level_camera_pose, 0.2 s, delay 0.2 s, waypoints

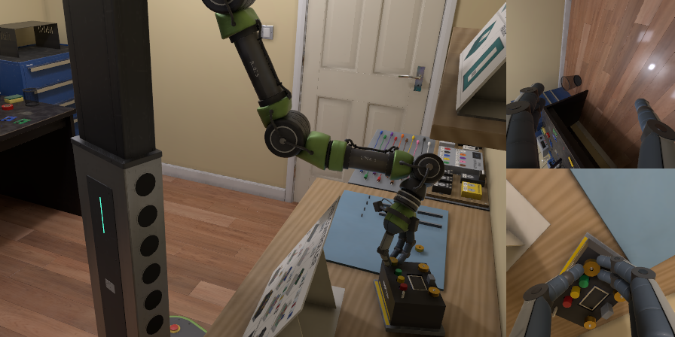R 370 668 967, 0 100 -1, 81 0 59, 18, tips 0 -18 145, 12 17 146, -12 17 146. L -614 702 1833, 5 74 67, -12 67 -73, 126, tips 0 75 145, 12 -74 147, -12 -74 147. Base. Camera 1620, 1 41 91, 100 -3 0
R592667492500600499581500559018t500500500i500500500m500500500 L347676708505574567488567427126t500500500i500500500m500500500 B500500500

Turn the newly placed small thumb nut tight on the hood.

R593666492500600500513500599022t500499500i500502500m500502500 L346676708505574567488567427126
